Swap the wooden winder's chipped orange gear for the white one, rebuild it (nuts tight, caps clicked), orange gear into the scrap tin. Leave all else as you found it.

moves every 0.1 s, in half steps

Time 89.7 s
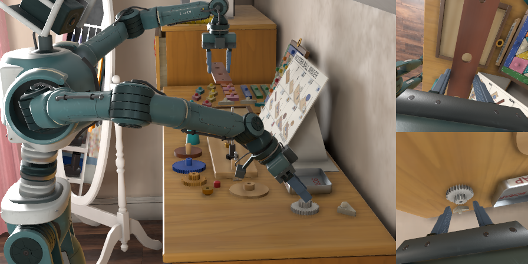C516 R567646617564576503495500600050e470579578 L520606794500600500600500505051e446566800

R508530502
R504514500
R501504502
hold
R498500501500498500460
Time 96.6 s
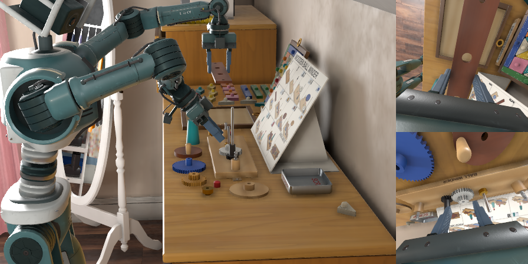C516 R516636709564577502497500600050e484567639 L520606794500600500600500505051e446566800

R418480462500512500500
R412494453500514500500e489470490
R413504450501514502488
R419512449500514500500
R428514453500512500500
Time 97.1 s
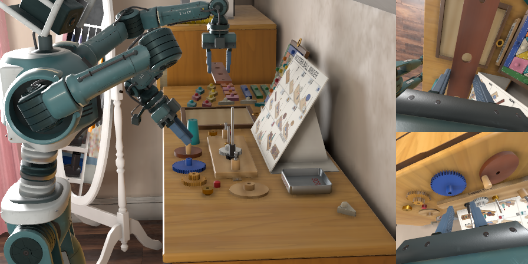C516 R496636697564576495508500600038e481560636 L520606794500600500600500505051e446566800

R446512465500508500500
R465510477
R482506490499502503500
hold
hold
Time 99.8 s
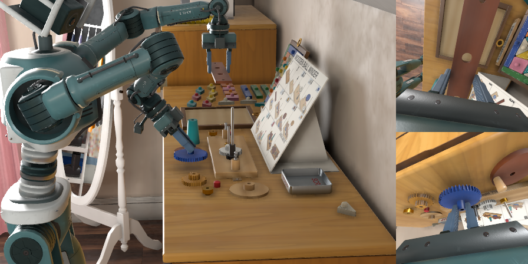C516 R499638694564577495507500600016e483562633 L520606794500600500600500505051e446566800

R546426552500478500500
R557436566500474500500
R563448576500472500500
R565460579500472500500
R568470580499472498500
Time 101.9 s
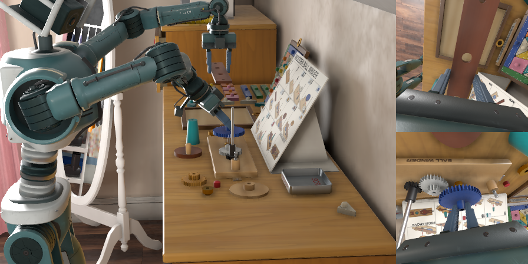C516 R526635727561576520469500595016e484570644 L520606794500600500600500505051e446566800

R500544500
R500534500
R500520500
R499510498
R499504498497500499521
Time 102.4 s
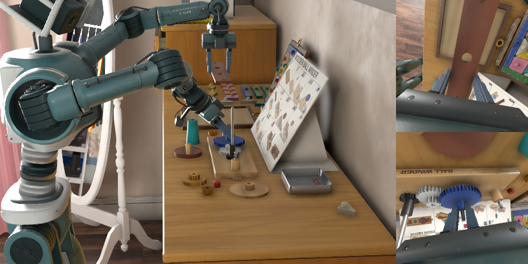C516 R526641727561576520470500595017e484574645 L520606794500600500600500505051e446566800

hold
R499500503500500500500
hold
hold
hold
R488486496 L500496481
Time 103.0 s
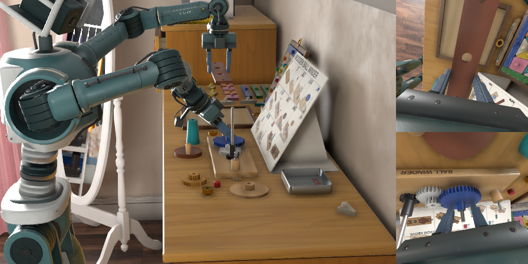C516 R526641727561576519470500595037e484574646 L520606794500600500600500505051e446566800

R478472490 L504490460
R468460482499500503500 L504484434
R462458469497500507508 L506482414
R462466446496500512500 L506482403
R467476419496500517500e497466422 L507482397500502500500
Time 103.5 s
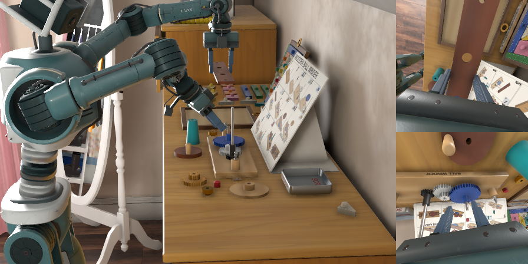C516 R517632719558579518469501595045e484566638 L521603776500600500600500505051e450562796

R472488402495500522500 L509482396
R475500395492500526500 L508482394
R480508395491500527500 L506488395
R484510395489500528500 L507490397e528478450
R486514393490500530500 L507494397
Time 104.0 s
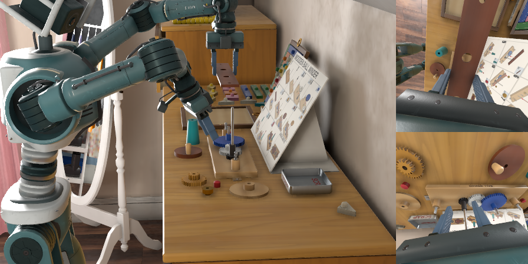C516 R511631692539591513468500595045e482563612 L523599747500600500600500505051e458557784

R488516392490500530500 L506496395
R489518394490500530500 L506504395499500498500
R490518393490500530500 L508510399
R491520395491500527500 L505524410
R493520397491500524500e470514441 L506538426
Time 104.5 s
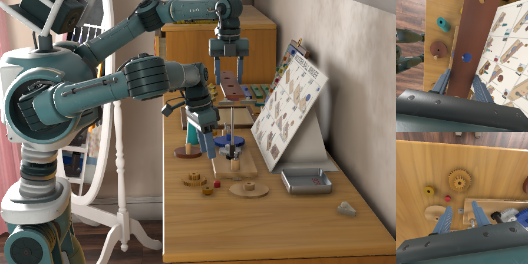C516 R508636663514599505468500595045e476569591 L525601720500600500600500505051e467555768

R494518403492500521500 L503554456
R496516413492500517500 L500568481
R498514436495500510500 L500580496
R500510458497500507500 L501584502
R500504477 L501584502
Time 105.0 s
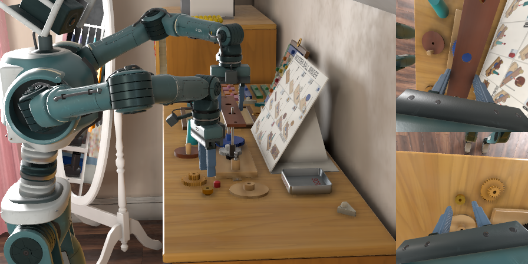C516 R508640643500600500467500594045e470573579 L525620713500600500600500505051e471563766

L500582500e509526504
L500564500
L498544501
L498532501
L500524500
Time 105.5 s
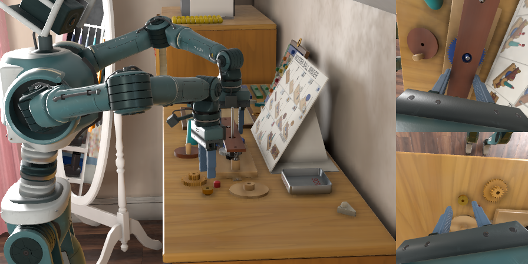C516 R508640642500600500467500595045e469573579 L525636713500600500600500505051e473569767

L500514500
hold
hold
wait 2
L500510500
L500518500
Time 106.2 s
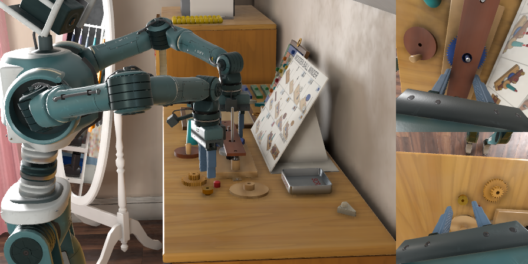C516 R508640642500600500467500595045e469573579 L525638713500600500600500505051e474570767

L500520500
L500516500
hold
L500502500500500500523
hold
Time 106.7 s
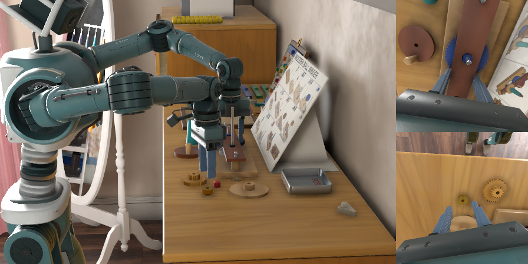C516 R508640642500600500467500595045e469573579 L525642713500600500600500505053e474571767

hold
hold
hold
hold
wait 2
L500480500
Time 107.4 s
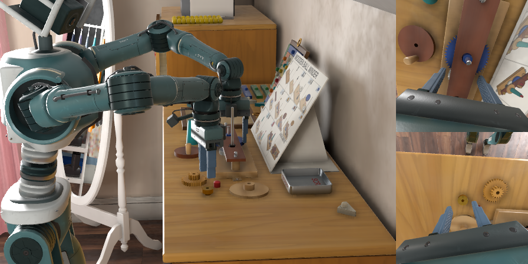C516 R508640642500600500467500595045e469573579 L525642713500600500600500505074e474571767

L499460503
L496452524500498500500
L492454547500496500500
L485464578500494500500
L480476597500494500472
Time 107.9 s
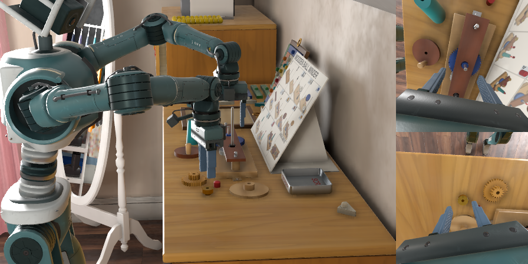C516 R508640642500600500467500595045e469573579 L523631723500600500600500508074e469566775

L478488610500492500500
L477498611501490502500
L477508611501490502500
L477516608501490502500
L478526601501492502500e451516554
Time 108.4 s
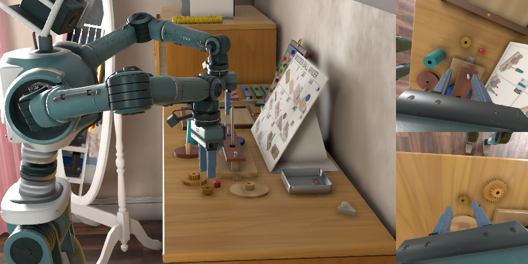C516 R508640642500600500467500595045e469573579 L517632753500600499599500516046e455569795

L482536589502494499500e458516542
L487538560502496499500
L492536533
L498522513501498502500
hold
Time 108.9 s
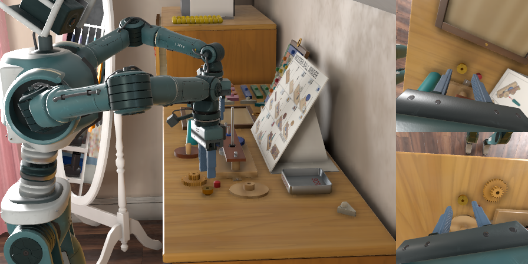C516 R508640642500600500467500595045e469573579 L514640767500600500598500520046e448573802

hold
hold
R500514500 L500514500
R500530500 L500530500
R500544500 L500542500
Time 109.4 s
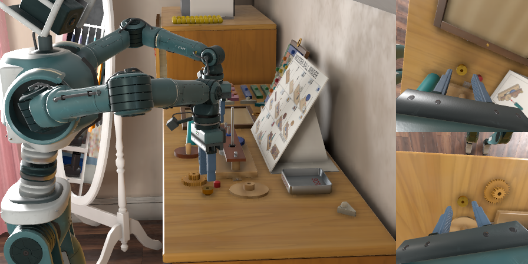C516 R508642642500600500467500595045e470574579 L514642767500600500598500520046e449574802

R498548501 L500546500
R498540501 L499542498
R500526500 L499528498
R500514500e502498503 L500514500
hold
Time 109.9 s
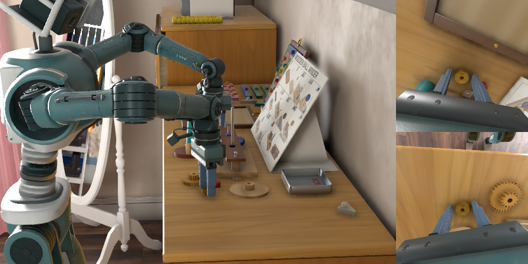C516 R508652642500600500468500595045e471577580 L514652767500600500598500520046e450577802

hold
R500500500500500500460 L500500500500500500460
R502500499500500500460 L500500500500500500460
R500500500500500500460 L500500500500500500460
R500500500500500500464
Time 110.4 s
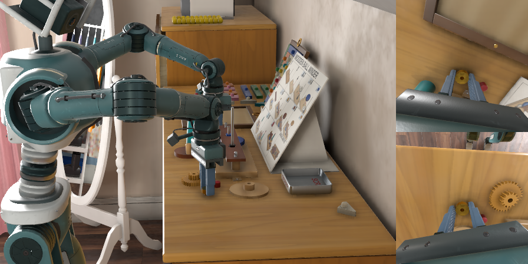C516 R508652642500600500467500595030e471577580 L514652767500600500598500520029e450577802

hold
hold
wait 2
R501480502 L499480498500498500500
R505458509500496500500 L501458494500494500500
R516440530500490500500 L511438477499486498500
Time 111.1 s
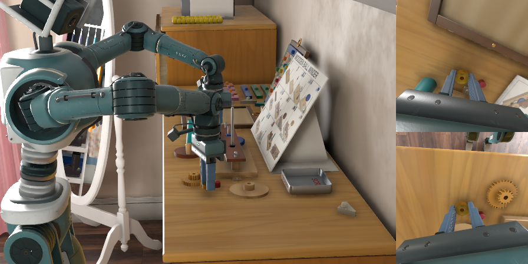C516 R508648643500600500466500594029e471576580 L514648767500600500598500522029e450576802

R531432554500482500500 L521428459500476500500
R544440571500476500500 L531432441500470500500e533462458
R551450583500474500500 L534446430500468500500e540462447
R553460590500474500500 L532464431500474500500
R551470591500474500500 L525484445500482500500
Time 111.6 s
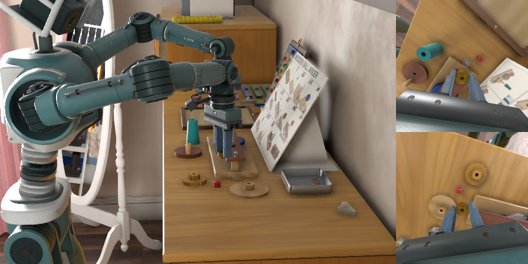C516 R519633662500600500447500585029e480570599 L522633751500600500589500546029e458567791

R545486580500480500500 L515504467
R537502564499486498500 L506518487499498498500
R521518538 L501514497
R508524514e505506516
R503518501502500499500
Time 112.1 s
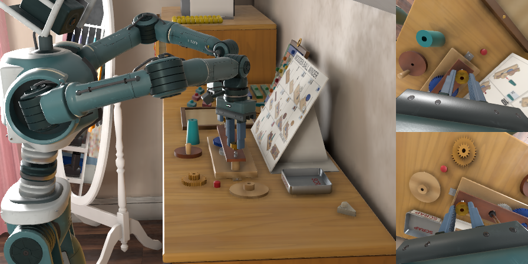C516 R527634677500600499438500578029e485573615 L524634747500600500587500549029e461568788

L500500500
hold
hold
hold
hold
L500500500
